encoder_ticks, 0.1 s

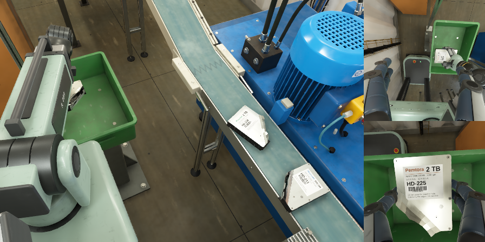R joints 18 80 27 15 -84 -20, 470 -237 762, 0 28 -96, 100 0 0, 95, tips 0 -56 146, 12 56 147, -12 56 147. L joints -29 113 177 0 -113 119, 532 -96 1065, 0 0 -100, 0 -100 0, 126, tips 0 75 145, 12 -74 147, -12 -74 147. Torso joints 569. Camera -241 -299 1523, 49 -29 -82, -45 -89 5
2250,2953,27,2223,1087,1823,95,0,-56,146,12,56,147,-12,56,147,1719,3331,177,2048,764,3401,126,0,75,145,12,-74,147,-12,-74,147,569

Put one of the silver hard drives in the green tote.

2249,2897,35,2224,1143,1810,80,0,-20,141,12,27,146,-12,26,146,1719,3331,177,2048,765,3401,126,0,75,145,12,-74,147,-12,-74,147,569
